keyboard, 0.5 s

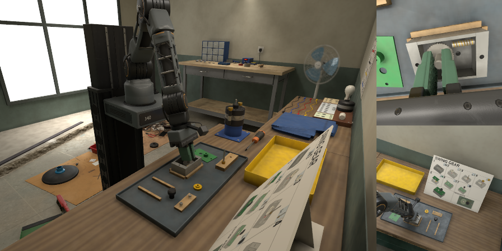R 8 379 666, 24 95 -18, -58 0 -82, 11. Base. Camera 432, 1 37 93, 100 -2 0

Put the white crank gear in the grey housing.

> r4 z15
